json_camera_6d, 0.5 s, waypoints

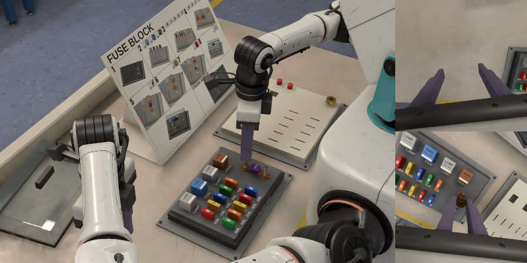R 110 43 1283, 0 75 66, 14 -66 74, 23. L -144 201 993, 1 75 66, 33 -63 70, 80. Base. Camera 953, 0 -75 -66
{"right": {"position": [0.110, 0.043, 1.283], "rotation": [-0.990, -0.091, 0.104, 0.138, -0.656, 0.742], "gripper": 0.023}, "left": {"position": [-0.144, 0.201, 0.993], "rotation": [-0.943, -0.217, 0.254, 0.334, -0.627, 0.704], "gripper": 0.080}, "base": [0.000, 0.000, 0.000]}

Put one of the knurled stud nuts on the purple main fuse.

{"right": {"position": [0.110, 0.050, 1.290], "rotation": [-0.937, 0.232, -0.261, -0.349, -0.620, 0.702], "gripper": 0.000}, "left": {"position": [-0.144, 0.201, 0.992], "rotation": [-0.943, -0.217, 0.254, 0.334, -0.627, 0.704], "gripper": 0.080}, "base": [0.000, 0.000, 0.000]}
